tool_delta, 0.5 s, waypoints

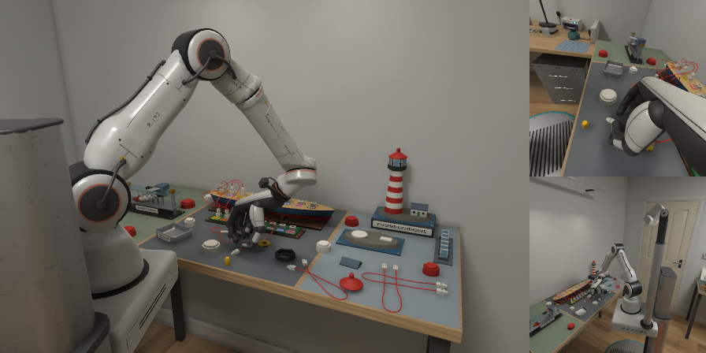R -87 511 989, -30 92 -27, -67 0 74, 3, tips 24 49 154, 25 85 157, 9 62 105, -14 57 94, -30 55 85. Base. Camera 534, -1 29 96, 100 2 0

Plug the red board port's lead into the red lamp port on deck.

R505499516489498523501t500500500i501500500m500500500r500500500l500500500
